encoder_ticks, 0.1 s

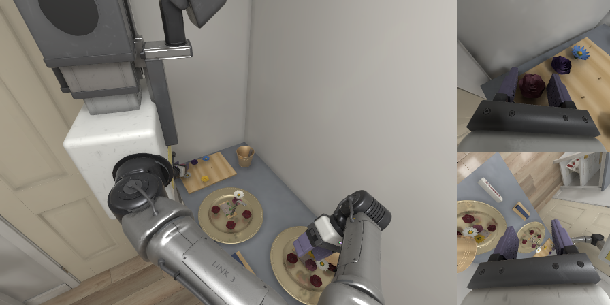R joints 94 58 -103 103 -65 105 -38, 413 -332 409, -58 2 -82, -81 11 58, 60. L joints -49 15 -2 102 109 60 121, 97 450 44, 41 82 -41, 90 -44 0, 53. Torso joints 670. Base. Camera 151 -542 975, 17 73 -66, 97 -23 0
3113,2713,880,3219,1312,3241,1615,60,1492,2219,2023,3210,3290,2736,3423,53,670,0,0,2048

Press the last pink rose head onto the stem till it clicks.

3113,2713,880,3219,1312,3241,1616,60,1494,2219,2022,3205,3289,2734,3425,53,670,0,0,2048
